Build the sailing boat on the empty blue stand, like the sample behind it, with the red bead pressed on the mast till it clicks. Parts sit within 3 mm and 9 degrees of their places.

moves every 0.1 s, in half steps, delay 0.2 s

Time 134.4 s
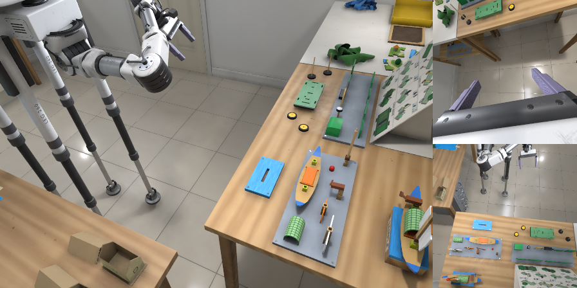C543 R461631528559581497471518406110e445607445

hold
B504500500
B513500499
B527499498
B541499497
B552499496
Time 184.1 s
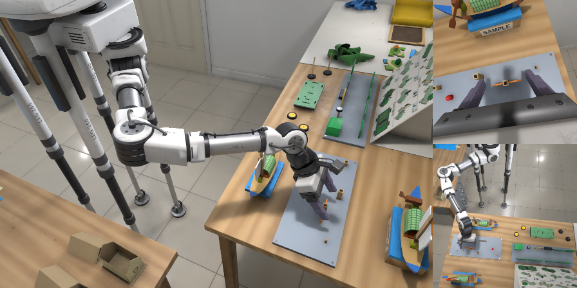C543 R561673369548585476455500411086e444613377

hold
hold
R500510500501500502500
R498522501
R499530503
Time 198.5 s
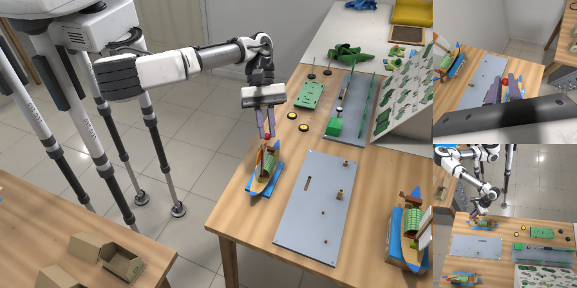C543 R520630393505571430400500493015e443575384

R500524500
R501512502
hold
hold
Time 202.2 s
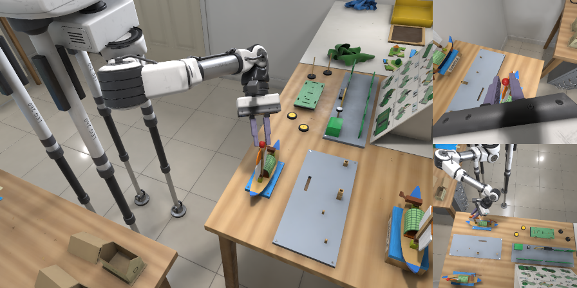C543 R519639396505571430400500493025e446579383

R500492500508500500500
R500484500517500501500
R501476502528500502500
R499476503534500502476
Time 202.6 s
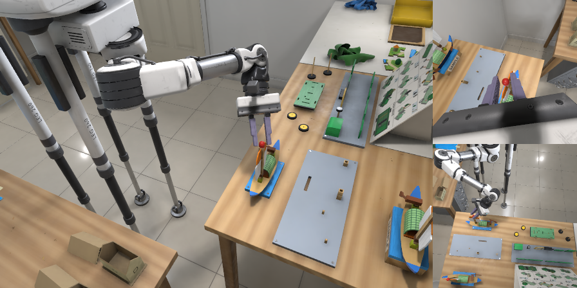C543 R519638396505574433400500493024e444579383

R499480503537500503500
R501492504537500503500
R501502504537500503500
R501508502537500503500e481530487
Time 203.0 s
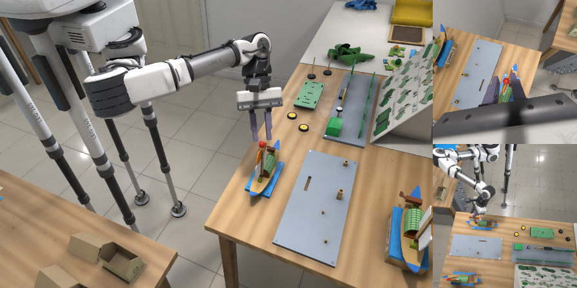C543 R518634396504586450400500493024e439582380

R501508502537500503500
R499506503537500503500e484528490
R499506503537500503500e479512494
R501506502532500503500e487502498
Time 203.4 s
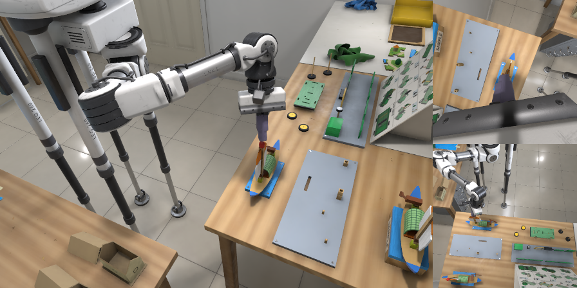C543 R519635397502597474400500493000e435589378

R501504502523500501500
R501502502515500500500
hold
R500500500
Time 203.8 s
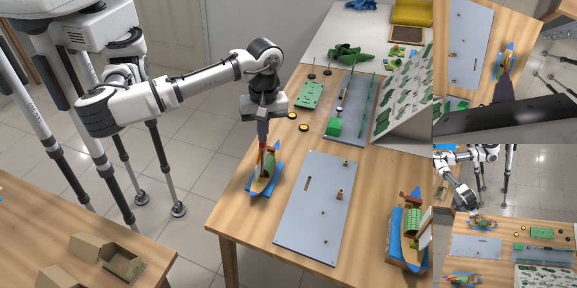C543 R519636397500600497400500493000e433591377

hold
hold
R500508500501500502500
R500514500
R500518500
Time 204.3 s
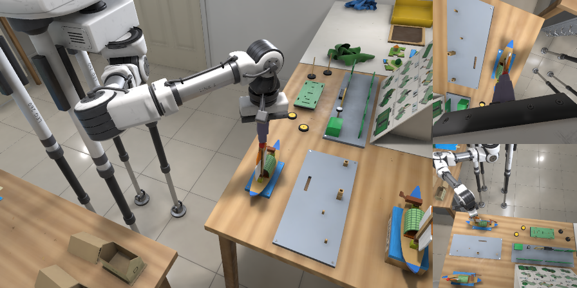C543 R519636397500600499400500493000e432592376

R500520500
R500526500
R500530500
R499530498
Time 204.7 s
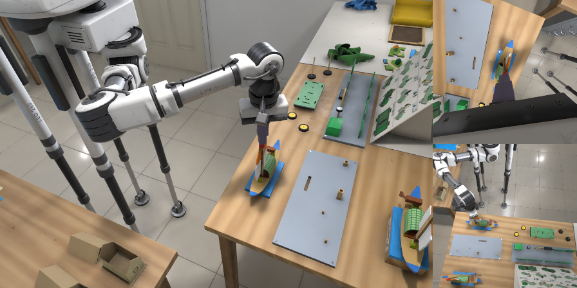C543 R519638398500600500400500493000e433593376

R499530498
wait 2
R500516500
R500500500e501492502
R500476500e499480504
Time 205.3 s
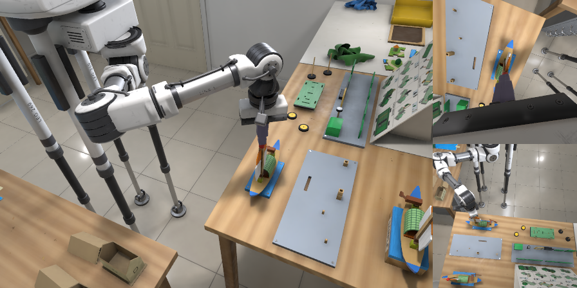C543 R518638398500600499400500493000e432594376

R499452503497498499500e498470507
R490446509490488495500
R483460518481480491540
R478474524476476489540
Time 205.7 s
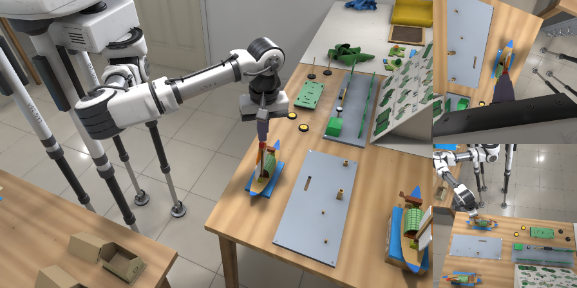C543 R518633398500600499400500492000e432590377

R477482526474474489540
R476486524474474489540
R479488525474474489540
R479492525474474489540e472480504
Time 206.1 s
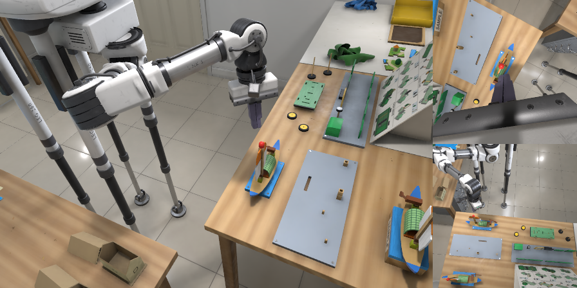C543 R514627402508598484403504476007e427585378

R479494525474472489540e473480506
R477494526474472489540
R479492525474474489540
R479494525474474489531
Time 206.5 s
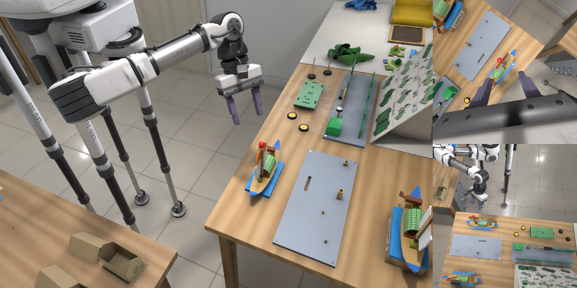C543 R510625407521592468410505457065e422581379

R481494525476476489500
R484496522481480491500
R488498516486486494500
hold
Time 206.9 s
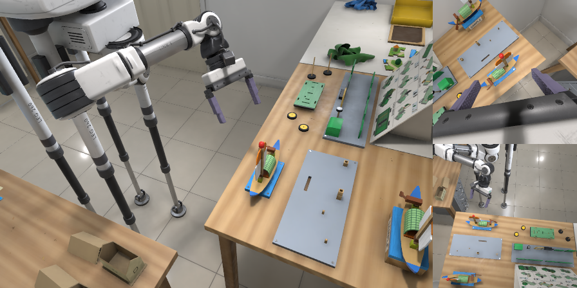C543 R505623413535583456420502440110e417579380

hold
hold
R500500500
hold
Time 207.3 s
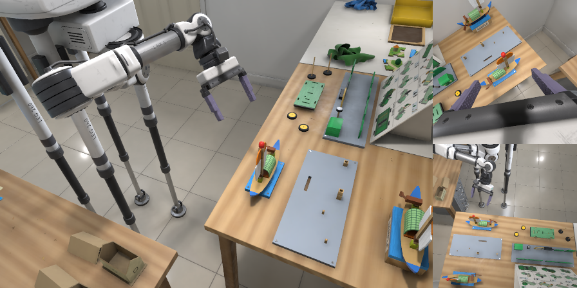C543 R504623415540579453424500435110e415579380

hold
hold
hold
hold
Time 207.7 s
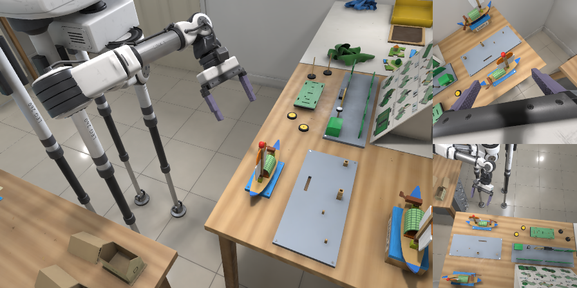C543 R504623415540579453424500435110e415579380

hold
hold
hold
hold
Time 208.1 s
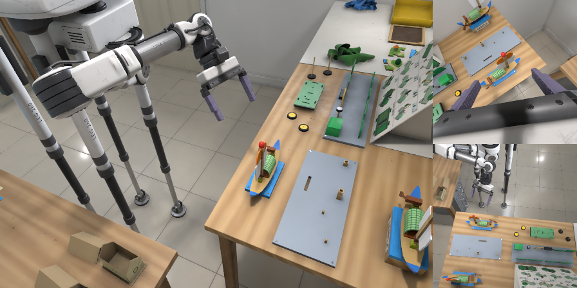C543 R504623415540579453424500435110e415579380

done
